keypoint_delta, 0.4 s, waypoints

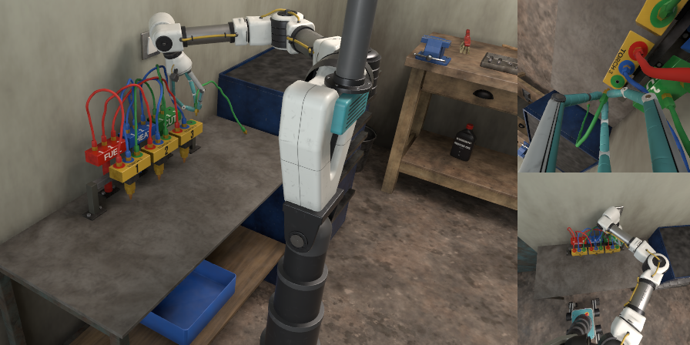R -149 725 1547, 34 92 18, -82 19 54, 9, tips 0 -9 198, 12 6 197, -8 7 199. Base. Camera 929, 4 53 85, 100 -8 0

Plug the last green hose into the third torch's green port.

R486507489512497493488502509t500523491i475486488m529480484 B500500500
